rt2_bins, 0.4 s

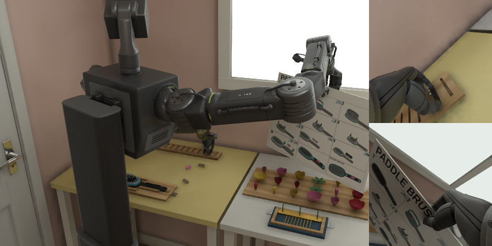R 559 -403 1282, 0 0 -100, 100 0 0, 0, tips 12 30 105, 16 42 105, 4 41 103, -11 38 102, -23 41 92. L 656 187 827, 0 0 -100, -95 -32 0, 22, tips 13 -15 104, 13 -63 105, 5 -36 63, -8 -34 56, -17 -33 50. Base. Camera -708 -958 1758, 66 64 -40, 68 -73 -4

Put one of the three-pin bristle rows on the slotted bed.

0 128 128 128 128 128 128 255 128 128 128 128 128 128 128 128 128 128 128 128 128 128 128 128 128 128 128 128 128 255 128 119 128 128 136 128 128 128 128 128 128 128 128 128 128 128 128 128
